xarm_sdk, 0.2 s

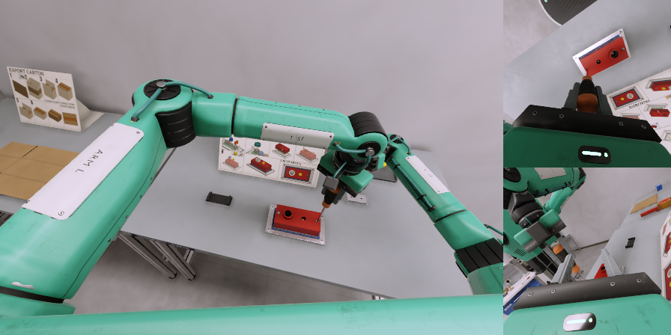R 533 -286 223, -35 94 2, 86 33 -39, 55. L 433 -235 216, 0 0 -100, 81 58 0, 29. Base. Head -2 49. Camera 134 -7 682, 66 -2 -75, -4 -100 0
right.set_servo_cartesian([533.4, -285.8, 222.7, -87.1, -67.2, 17.6])
right.set_gripper_position(429)
left.set_servo_cartesian([432.9, -235.5, 216.2, -179.9, 0.2, 125.7])
left.set_gripper_position(222)
base.move(0.0, 0.0, 0.0)
head.move(-2.3, 48.6)

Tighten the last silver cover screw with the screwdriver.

right.set_servo_cartesian([533.5, -285.8, 222.8, -87.2, -67.2, 17.6])
left.set_servo_cartesian([432.3, -234.7, 220.3, -180.0, 0.1, 143.1])
left.set_gripper_position(0)
base.move(0.0, 0.1, 0.0)
head.move(-2.4, 48.6)
